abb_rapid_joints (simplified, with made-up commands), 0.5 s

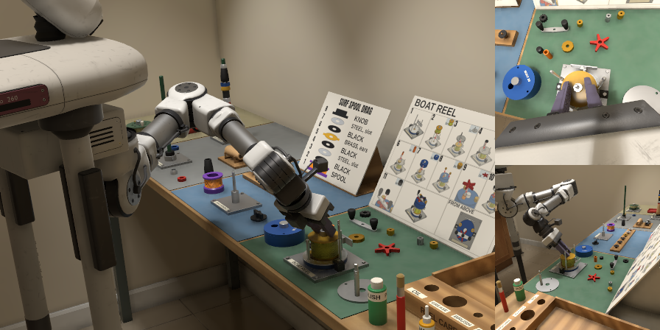R joints -32 102 95 139 122 94 -115, 639 -175 83, 64 7 -77, 12 -99 0, 26. Torso joints 595. Camera -443 -1269 744, 60 74 -31, 76 -65 -8
MoveAbsJ [-32.2,102.3,94.5,138.5,121.7,94.1,-114.7], v10, fine, tool0;
g_MoveTo 26.2;
Set_torso [594.9];

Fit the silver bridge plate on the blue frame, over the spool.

MoveAbsJ [-33.0,105.3,85.6,138.3,114.3,94.4,-109.0], v150, fine, tool0;
g_MoveTo 32.2;
